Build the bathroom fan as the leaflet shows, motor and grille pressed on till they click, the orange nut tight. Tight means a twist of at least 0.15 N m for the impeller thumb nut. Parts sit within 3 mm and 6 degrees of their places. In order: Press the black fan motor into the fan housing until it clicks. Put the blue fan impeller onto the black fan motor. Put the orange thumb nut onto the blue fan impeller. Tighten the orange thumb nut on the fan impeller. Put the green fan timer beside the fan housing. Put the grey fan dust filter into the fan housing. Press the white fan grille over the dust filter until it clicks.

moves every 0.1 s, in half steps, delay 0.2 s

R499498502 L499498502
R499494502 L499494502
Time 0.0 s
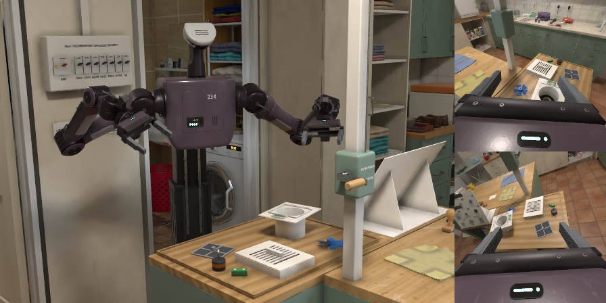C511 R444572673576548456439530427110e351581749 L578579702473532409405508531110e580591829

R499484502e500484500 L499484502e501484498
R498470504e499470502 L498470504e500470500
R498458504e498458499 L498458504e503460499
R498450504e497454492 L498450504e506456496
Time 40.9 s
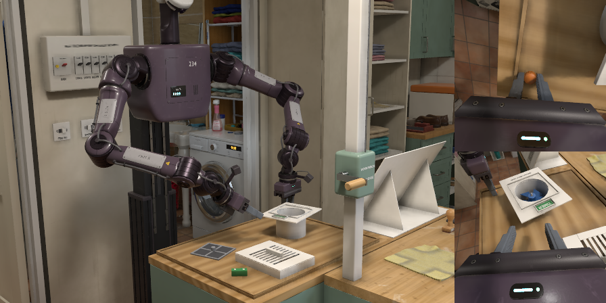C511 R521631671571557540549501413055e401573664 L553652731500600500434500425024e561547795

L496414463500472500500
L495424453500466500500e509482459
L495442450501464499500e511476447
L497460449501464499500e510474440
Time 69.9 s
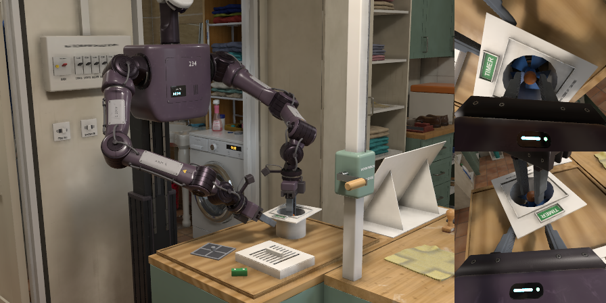C511 R532640676572557540549500413055e412574665 L551639685500600500532500595035e551553757

hold
hold
hold
L500498503500506500500
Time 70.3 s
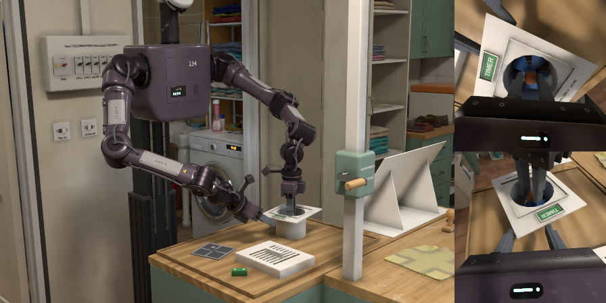C511 R532640676572557540549500413055e412574665 L551639684500600500533500595025e551553756

L500498503500546500500
L497500503499588499500
L497500503499606499500
L497500503500608500500
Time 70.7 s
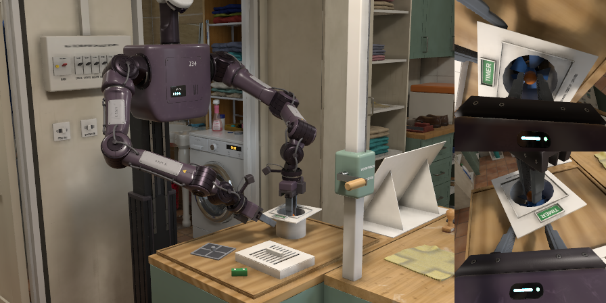C511 R532640676572557540549500413055e412574665 L551639684500600500554500584024e551552756

L497500503500610500500e506474486
L497500503500610500500
L498500504500608500500
L498500504500608500500
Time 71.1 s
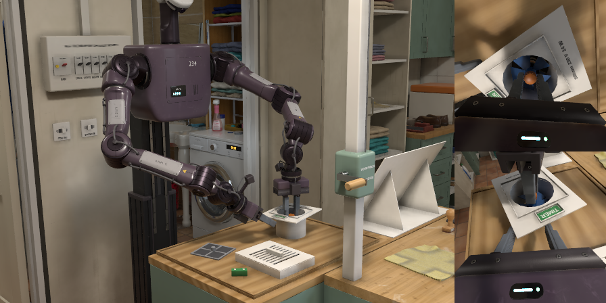C511 R532640676572557540549500413055e412574665 L551639684500600500599500517024e553548755

L498500504500610500500
L498500504499610499500
L498500504499608499500e503474486
L500500503500608500500
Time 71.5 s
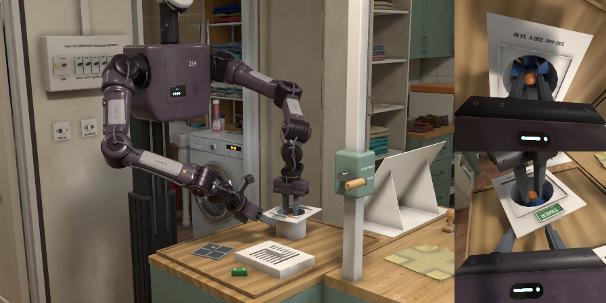C511 R532640676572557540549500413055e412574665 L551639684499600500579500439024e555543754

L498500504499610499500
L500500503499610499500
L500500503499608499500
L500500503499610499500
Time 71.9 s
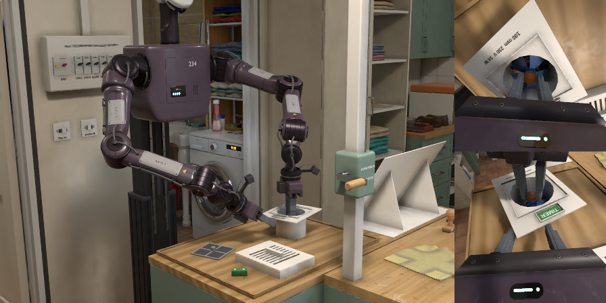C511 R532639676572557540549500413055e412574665 L550639685499600500508500400024e556538752

L500500503499610499500e495470477
L500500503499608499500
L500500503499608499500
L500500503500604500500
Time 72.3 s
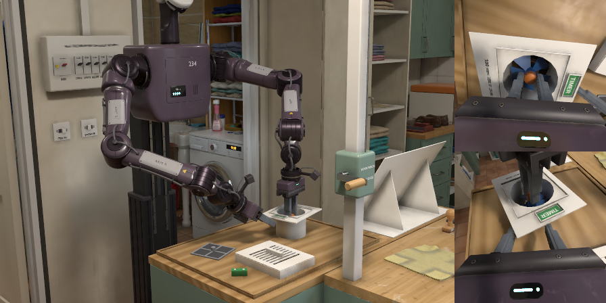C511 R532639676572557540549500413055e412574665 L551639685500600500432500427024e556532749

L500500503500580500500
L500500503500554500500
L499500501500544500500
L499500501499542499500
